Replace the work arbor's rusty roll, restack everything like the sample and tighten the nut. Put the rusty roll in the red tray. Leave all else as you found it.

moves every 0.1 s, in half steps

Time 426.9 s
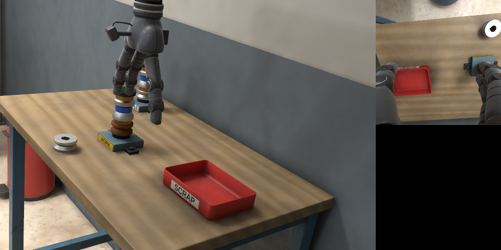C520 R482577482500600500452500588152t500408677i515590678m485590678e473472372

R497498501t500501500i500499500m500499500
R497492503500502500500t500509500i500491500m500491500
R496482507500504500500t500512500i500488500m500488500
R493462515500512500500t500511499i500489499m500489499e475476513
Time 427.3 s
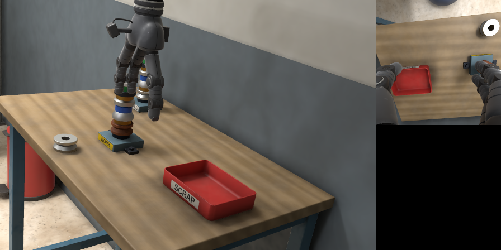C520 R482575483499600500454500589139t500418677i515580679m485580679e473472372

R490444524500520500500t500508499i500490499m500490499e454456521
R486428538501530498500t500507500i500489500m500489500e454458534
R484424550501542498500t500506500i500488500m500488500e450460547
R485438560500550500500t500506500i500488500m500488500e450466560
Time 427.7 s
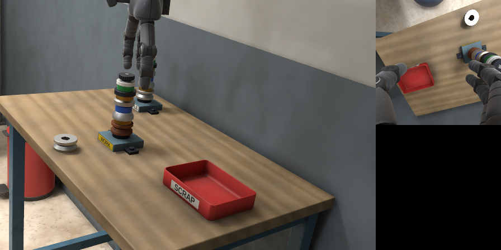C520 R480561491500600500478500598116t500427677i515566678m485566678e463462379

R483458568500556500500t500507500i500488500m500488500e468486568
R480480576500562500500t500508500i500488500m500488500e475496574
R480496584500570500500t500508500i500488500m500488500e479506581
R476502591501576498500t500509500i500488500m500488500e481514588
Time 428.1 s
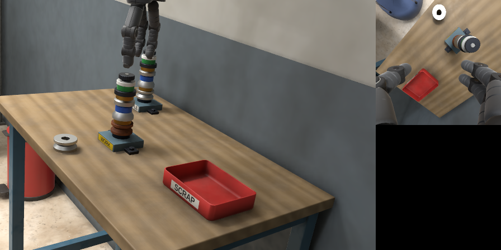C520 R476558508499600499526501597093t500436677i515552678m485552678e455460394

R475506593501576498500t500509500i500488500m500488500e480518590
R477508585501570498500t500510500i500488500m500488500e487522582
R480508571503560499500t500510500i500488500m500488500e497528568
R486506552503544499500t500510500i500495500m500495500
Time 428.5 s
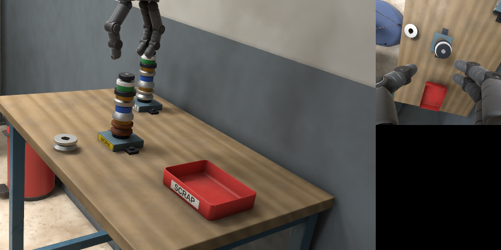C520 R472560525500600499568500574067t500448677i515538678m485538678e452464412

R490504532502528501500t500512500i500495500m500495500
R493500517500514500500t500512500i500496500m500496500
R494498506500506500500t500512500
R495498503t500503499i500496499m500496499
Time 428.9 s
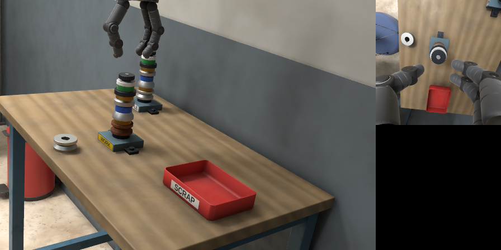C520 R471560528500600499575501567049t500462677i515534678m485534678e452466416

Rt500508498i500492498m500492498
Rt500503500i500498500m500498500
Rt500508499i500496500m500496500
Rt500499501i500504501m500504501
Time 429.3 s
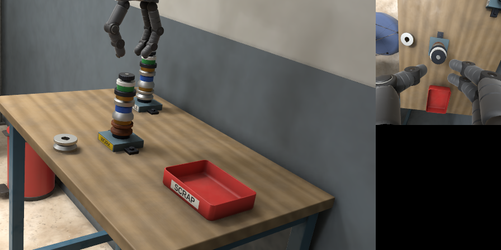C520 R471560528500600500574501567039t500468676i515529677m485529677e452467416

R496496501
Rt500497501
R496496501
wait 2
R494508505501502498500
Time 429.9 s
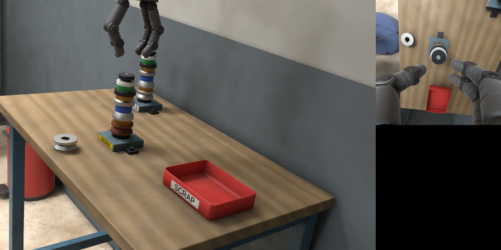C520 R471560528500600500574501567045t500465677i515533678m485533678e452466416

R492520506501506498500
R489536509500508500500
R489546509500508500500
R491546508500506500500e522524509
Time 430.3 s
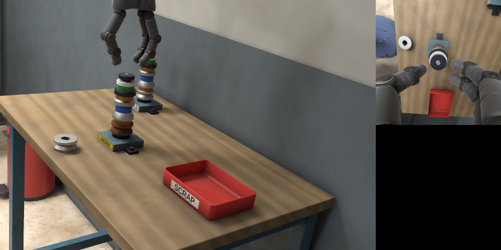C520 R469567529500600500578500563045t500465677i515533678m485533678e456470418

R492540504500504500500
R493530502
R496524501
R497512501
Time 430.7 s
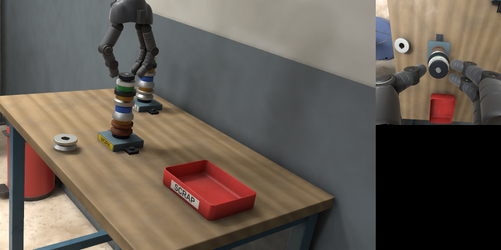C520 R469575530500600500579500562045t500465677i515533678m485533678e459473418

hold
hold
R498498499t500504500i500496500m500496500
R498500499500498500500t500508500i500494500m500494500
Rt500505499i500496500m500496500
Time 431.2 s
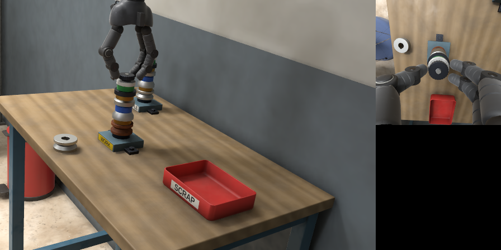C520 R469575530500600500578500562039t500469677i515530678m485530678e459474418

R497500501500496500500t500502500i500498500m500498500
R497498501500490500500t500499500i500496500m500496500
R497498501500482500500
R498498499501472498500i500496500m500496500
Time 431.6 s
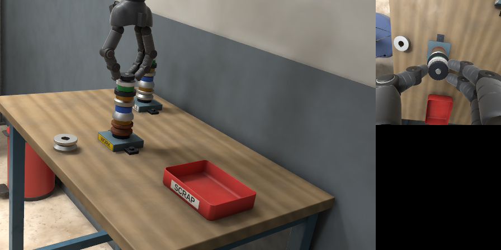C520 R469576530500600500574500568034t500469677i515526678m485526678e459474418

R498498499501460498500t500505499e487488502
R496498501500444500500t500511497i500495498m500494498
R496496501500430500500t500513496i500493497m500492497e476480503
R497496501500412500500t500513496i500491497m500491497
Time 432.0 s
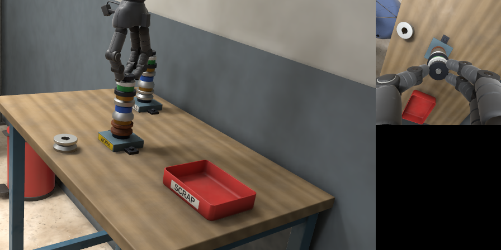C520 R469576530500600500542500591030t500472676i515524677m485524677e455470418

R497496503500398500500t500516495i500490497m500489497e463472505
R497496503500390500500t500518494i500488497m500487496
R497494501501386498500t500519493i500489496e456470505
R497494503501386498500
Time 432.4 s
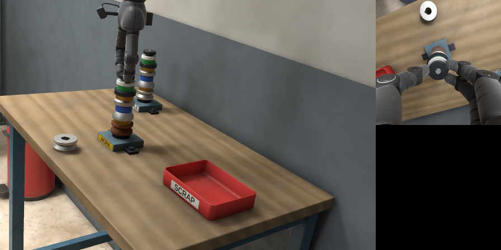C520 R469576529500600500466500594028t500472676i515522677m485523677e447463418

R497494503500386500500e452470506
R497494503500386500500
R497494503500386500500e451474510
R495494503502386501500
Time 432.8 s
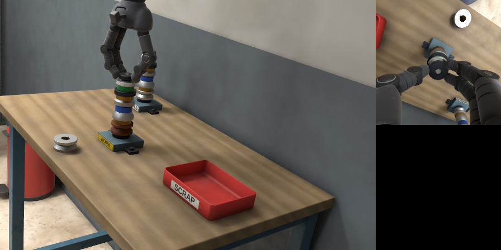C520 R469576529500600499408500539028t500472676i515522677m485523677e436457419

R494494505502384501500
R494494505501384498500e448482517
R494494505501386498500
R494494505500386500500e447486521
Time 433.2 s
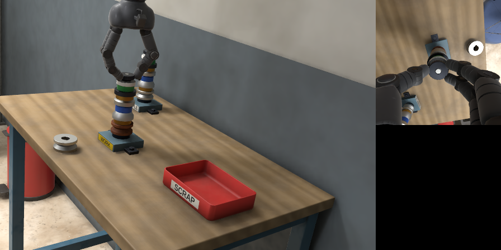C520 R469576529500600500409500458028t500472676i515523677m485523677e426453422

R494494505500384500500
R492494504502390501500
R493494502502396501500e487500508
R493494502500400500500e503504503
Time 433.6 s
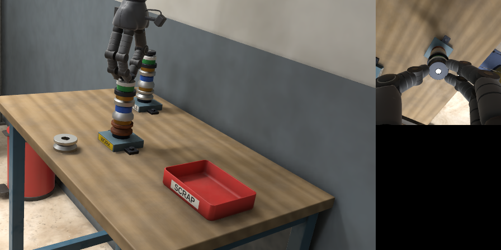C520 R469576529500600500459499409028t500472676i515523677m485523677e417450425

R493494502501400498500e506504502
R493494502500400500500e506502502
R493494502500400500500e505504504
R493494502500400500500e505504504
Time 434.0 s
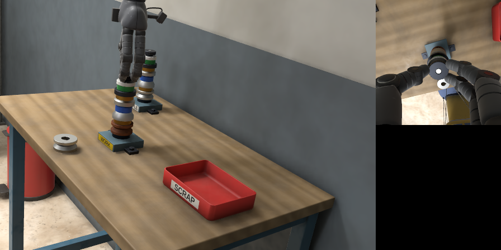C520 R469576530500600499539499408028t500472676i515523677m485524677e417450425

R493494502500400500500e506504502
R493494502500400500500e506504502
R496494501502400501500e506504502
R496494501502402501500t500517494i500487496m500486495e506504502
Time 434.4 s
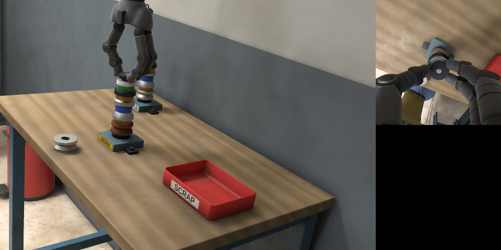C520 R469576530500600500590500457028t500473676i515524677m485524678e417450425

R496494501500410500500e508504502
R496494501500424500500e508504502
R497494501500446500500e508504502
R497494501500474500500
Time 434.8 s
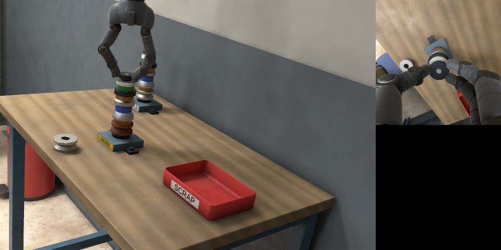C520 R469576530500600500599500511028t500473676i515524677m485524678e417450425

hold
hold
R497494501500504500500t500514495i500490497m500488496
R497494501500508500500t500505499i500496499m500495499e522506496
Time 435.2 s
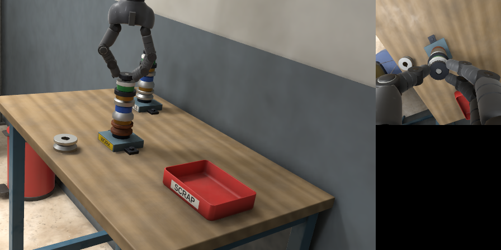C520 R469576530500600499599500514028t500473676i515524677m485524678e417450425

R497494501500514500500t500499500i500501500m500501500e530508493
R497494501502520501500t500498500i500502500m500502500
R496496501500534500500t500498500i500503500m500503500e543514489
R496498501500552500500t500497500i500504500m500503500e567524486
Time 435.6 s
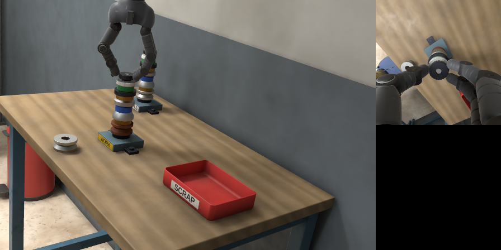C520 R469575530500600500600500497034t500470676i515526677m485528678e423451422

R498500499500570500500e573530487
R498500499500582500500t500499500m500501500
R496500501498592499500i500502500m500502500
R496498501498604499500t500499500i500502500
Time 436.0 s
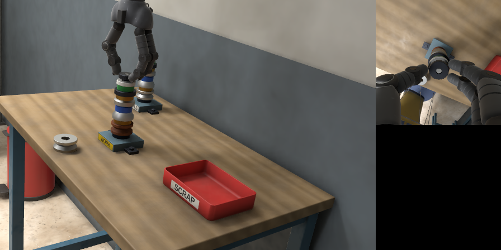C520 R469575530500600500582500443038t500468676i515529678m485530678e436456419

R497498501500614500500i500502500m500502500
R500498500500616500500i500502500
R498500499500614500500t500499500
R496500501500614500500
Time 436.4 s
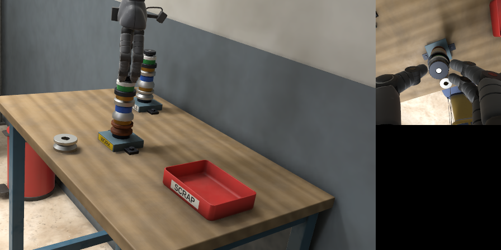C520 R469575530500600500513500401042t500467676i515531678m485532678e447463418

R496498501500612500500
R497498501499610502500
R497498501497608501500e526528510
R497500501498598499500e515520511
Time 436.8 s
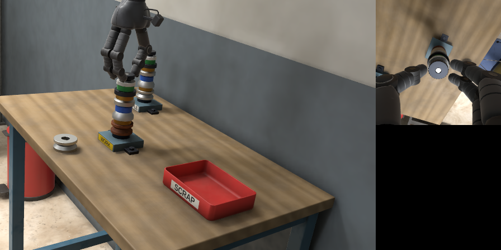C520 R469575530499600500437500422042t500467676i515532678m485532678e456470417

R495498503498588499500
R496500501500586500500
R497500501500596500500e528532505
R498498499500602500500
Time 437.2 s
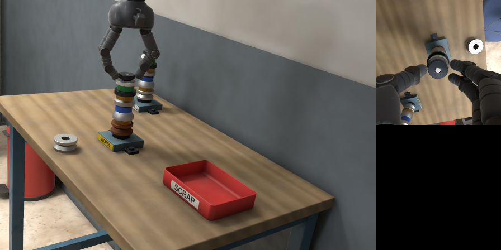C520 R469575530500600500402500479042t500467676i515532678m485532678e461475418

R497496501500602500500
R496498501500602500500
R497500501500602500500e522530511
R497500501500602500500
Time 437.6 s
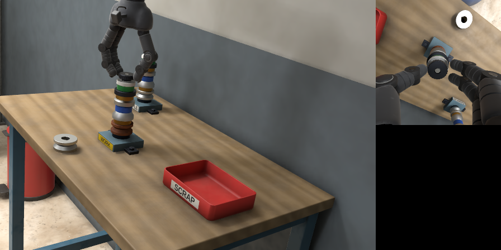C520 R469575530500600501414500551042t500467676i515532678m485532678e467482418

R496498501500596500500
R496498501500590500500e512518510
R497498501500588500500e496498507
R496496501500586500500e496500505
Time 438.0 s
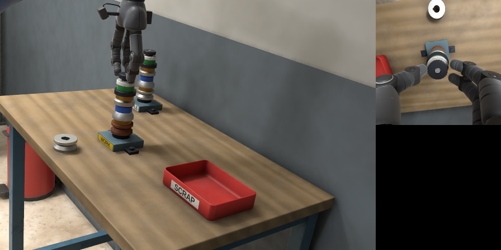C520 R469575530500600500465500594042t500467676i515532678m485532678e468484419

R496498499500586500500e505510506
R498498499500586500500e499500504
R497498501500586500500e499500504
R496496501500586500500e505510506
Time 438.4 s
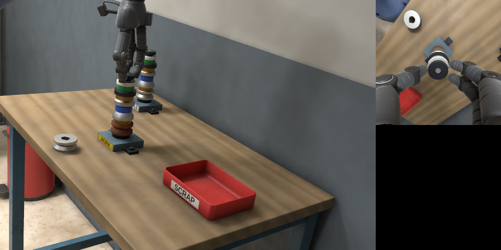C520 R469575530500600500527500596042t500467676i515532678m485532678e468484419

R497498501500580500500e497500501
R497498501502568501500e484480499
R496496501500548500500e480476498
R496498499500522500500
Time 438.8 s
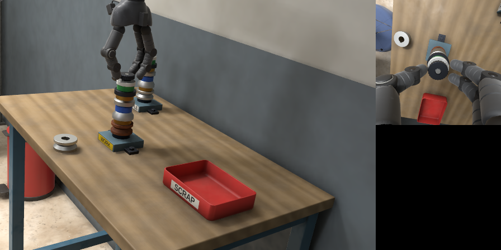C520 R469575530500600500570500572042t500467676i515532678m485532678e466481419

hold
hold
R497498501
Rt500505500i500496500m500495500
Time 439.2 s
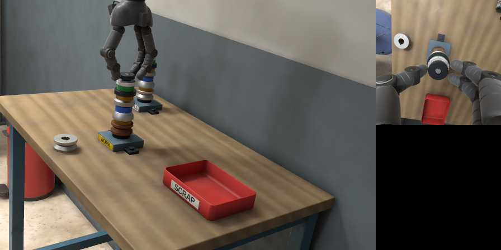C520 R469575530500600500571500570042t500467676i515532678m485532678e466481419

Re491492503
R497498501500494500500m500495500
R497498501500490500500t500499500i500496501m500496500
R498498499500478500500t500501500i500500501m500499500
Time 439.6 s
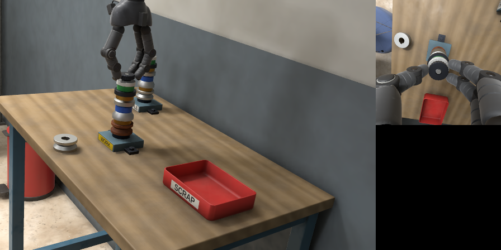C520 R469575530500600500569500573035t500470677i515528678m485527678e464479419

R498498499500462500500t500508498i500496499m500495498e489488501
R497498501500440500500t500516495i500491497m500490497
R497496503501416498500t500519494i500488496m500487496
R497496501501400498500t500516495i500492498m500489497e470474501
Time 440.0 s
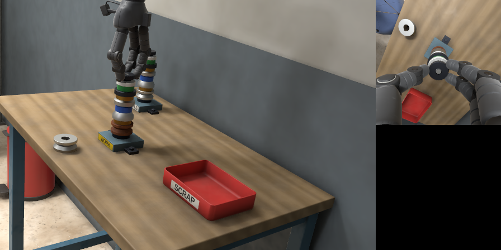C520 R469576530500600500533500594029t500472676i515523677m485524677e461475418

R497496501500392500500t500516495
R497496503500390500500t500515495i500494498m500491497e462468501
R497496503500390500500t500514496i500495499
R497496503500390500500t500513496m500492498e459468504
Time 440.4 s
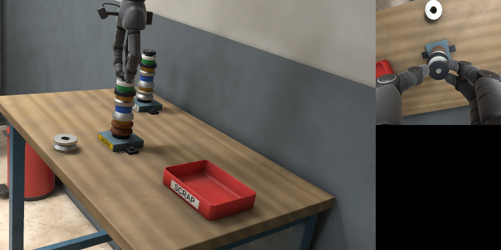C520 R469576529500600500456500590029t500472676i515523677m485524677e453468418

R497494503500388500500t500512496i500496499
R497494503501386498500m500493498
R496496505502384501500t500511497i500496499e456470507
R494494505500384500500
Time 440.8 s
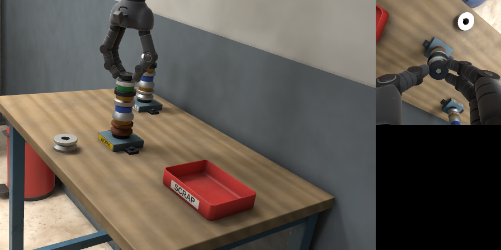C520 R469576529499600500404500529029t500472676i515524677m485524678e444461418

R494494505501384498500i500497499
R494496505503380499500m500494499
R495494503502378501500t500511497e448478511
R495494503500378500500t500510497
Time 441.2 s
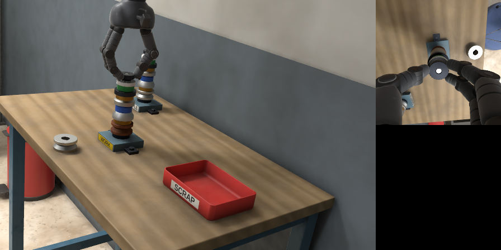C520 R470575530499600500416499446030t500472677i515524677m485525678e433455420

R493496502501378498500m500494498
R493494502503378499500t500509497
R494494500500386500500
R494496500500394500500t500508498i500496499
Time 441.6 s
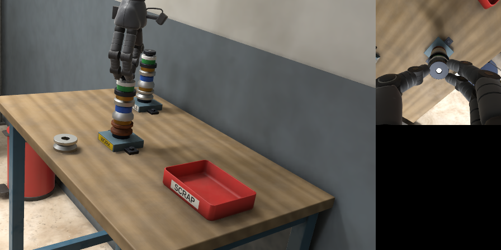C520 R469575530500600500486500401030t500472677i515525678m485524678e422451423

R495496503500400500500m500495499
R496494501500404500500e489500509
R496496501500404500500m500494498e503502503
R498496499502404501500e508502500
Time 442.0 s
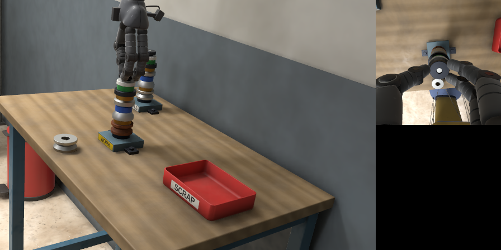C520 R469575530500600499555499416030t500473677i515526678m485525678e417450425

R498496499500404500500t500506498m500494498e506502502
R497496501500402500500e506504502
R497496501500402500500i500496499m500495499e506504502
R497496501500404500500t500506498e506504502
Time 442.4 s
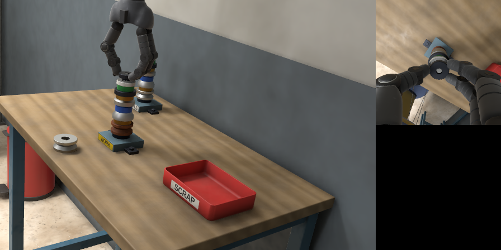C520 R469575530500600500596500472030t500473677i515525678m485525678e417450425

R497496501501414498500e505504504
R497496501501428498500e503504503
R497496503500454500500
R497496503500480500500
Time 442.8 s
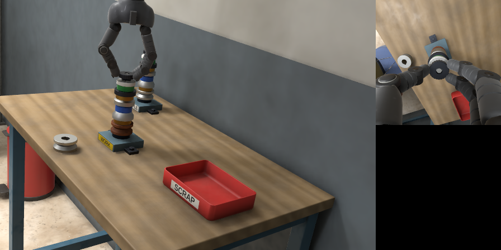C520 R469575529500600500597500523030t500472677i515525678m485525678e417450425

hold
hold
R497496503500504500500t500504499i500498499m500497499e516506501
R497496503500510500500t500501500i500499500m500499500e524508497
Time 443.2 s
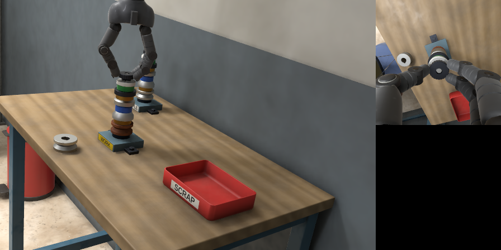C520 R469575529500600500597500525030t500472677i515525678m485525678e417450425

R499496504500514500500t500499500i500501500m500501500e525508495
R497496503500520500500t500498500i500502500m500502500
R497498503500536500500t500497500i500504500m500504500e545514491
R497500501500554500500t500496500i500505500m500505500e567524486
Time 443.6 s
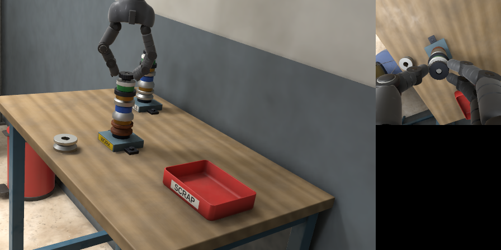C520 R469575530500600500600500509035t500470677i515527678m485528679e423452423

R498500499500572500500i500505500m500505499e574530486
R499500497500584500500m500503499
R496498499498594499500
R496496501498606499500
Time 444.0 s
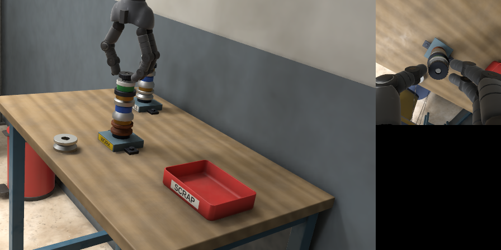C520 R469575530500600500588500452043t500466677i515532678m485532678e436456419

R495498503500614500500
R497500501500616500500
R498500499500614500500
R497498501498614499500
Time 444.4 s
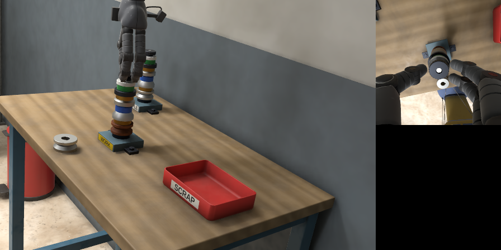C520 R469575530500600500523501403043t500466677i515532678m485532678e447463417

R497498501498610499500
R495500503500600500500
R497500501500590500500e530528505
R498498499500590500500e518520508
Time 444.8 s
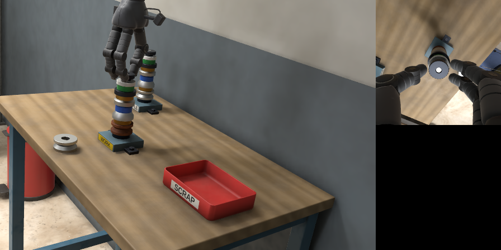C520 R469575530500600500451500413043t500466677i515532678m485532678e455470417

R496496501500596500500
R496498501500604500500e529532507
R497500501499606502500
R497500501499604502500
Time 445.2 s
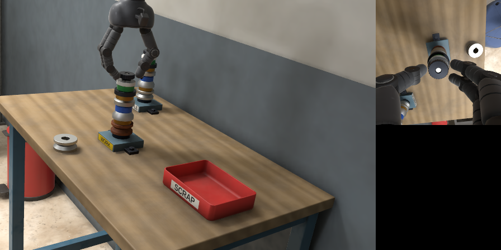C520 R469575530500600501405500469043t500466677i515532678m485532678e461475417

R497500501500604500500e526532510
R496498501498604499500
R496496501500602500500
R496500501500602500500
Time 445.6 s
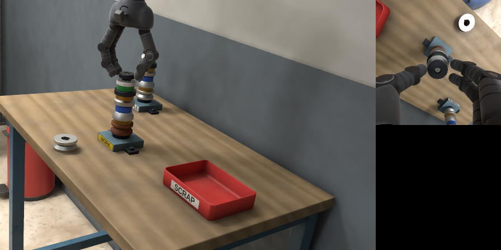C520 R469575530500600501409500542043t500466677i515532678m485532678e466481418

R498500499500602500500e520528510
R497498501500596500500e501506509
R497496501500590500500e494496505
R496496501500588500500
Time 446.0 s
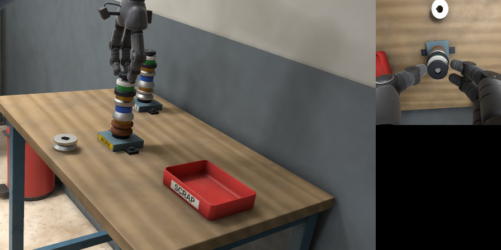C520 R469575530500600500452500588043t500466677i515532678m485532678e468483419

R497498501500588500500e503506505
R498500499500588500500e497498503
R496498499500588500500
R496498501500588500500e507512504
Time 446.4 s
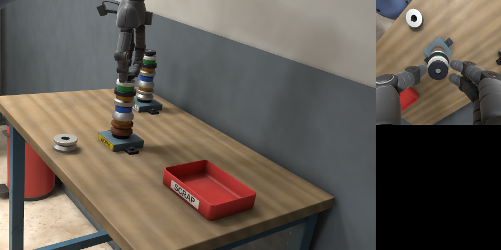C520 R469575530500600500522500598043t500466677i515532678m485532678e469484419

R499498502500584500500e501504504
R497498501500572500500e487486502
R496498501500556500500e482480498
R496496501500530500500
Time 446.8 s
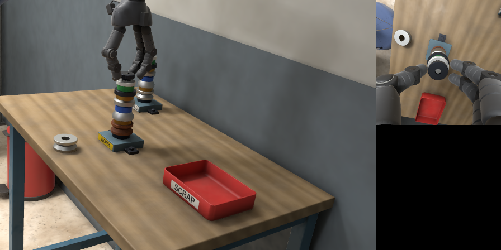C520 R469575530500600500568500573043t500466677i515532678m485532678e466482419

R496498501500510500500
hold
R498498499
hold
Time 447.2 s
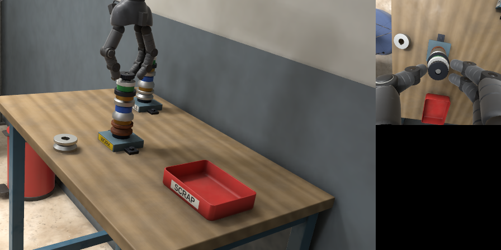C520 R469575530500600500572500570043t500466677i515532678m485532678e466481419

hold
hold
hold
R497498501500498500500t500506499i500495500m500495500e494494500
R497498501500496500500e487486500
